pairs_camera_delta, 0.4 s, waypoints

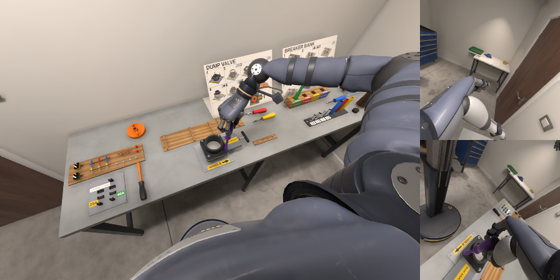R 79 -46 619, 0 53 85, -79 52 -33, 20, tips 15 28 124, 24 61 125, 5 66 125, -11 43 56, -22 42 51. L -506 -2 180, -65 -15 74, 63 -65 42, 96, tips 15 12 123, 21 -106 124, 4 -106 125, -13 -107 122, -28 -104 102. Base. Head -22 57. Camera 1613, 0 -54 -84

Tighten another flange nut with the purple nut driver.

R: position x=+0 y=+4 z=+5 rotation rx=+0.0 ry=-0.1 rz=-1.1 grip=-15 thumb thumb_x=+3 thumb_y=+25 thumb_z=-9 index index_x=-2 index_y=-11 index_z=-4 middle middle_x=+0 middle_y=-15 middle_z=-6 ring ring_x=+0 ring_y=+0 ring_z=+0 little little_x=+1 little_y=+0 little_z=+1 | L: position x=+0 y=+1 z=-1 | base forward=+0 left=+0 turn_left=+0.0 | head pan=+0.1 tilt=-0.1
